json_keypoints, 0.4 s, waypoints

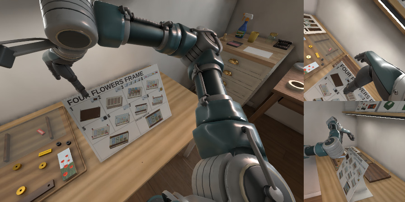R 489 -38 339, 14 3 -99, 94 31 14, 96, tips 15 -12 123, 21 106 124, 4 106 125, -13 107 122, -28 104 102. Base. Head -38 46. Camera 117 -53 563, 55 -42 -72, -61 -79 0
{"arm": {"points": [471.7, -40.7, 457.9, 434.5, -55.8, 330.8, 543.4, -19.4, 347.6], "thumb": [15.0, -12.1, 123.0], "index": [21.1, 105.7, 124.2], "middle": [4.0, 106.4, 125.3], "ring": [-12.5, 106.8, 121.6], "little": [-28.1, 104.4, 102.2]}, "base": [0.0, 0.0, 0.000], "head": [-0.662, 0.804]}

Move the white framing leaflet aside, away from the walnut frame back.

{"arm": {"points": [453.8, -117.0, 443.5, 371.9, -115.4, 338.4, 485.3, -118.0, 314.0], "thumb": [14.9, -12.0, 123.1], "index": [21.1, 105.6, 124.3], "middle": [3.9, 106.3, 125.3], "ring": [-12.6, 106.7, 121.6], "little": [-28.2, 104.3, 102.2]}, "base": [0.1, 0.2, 0.000]}
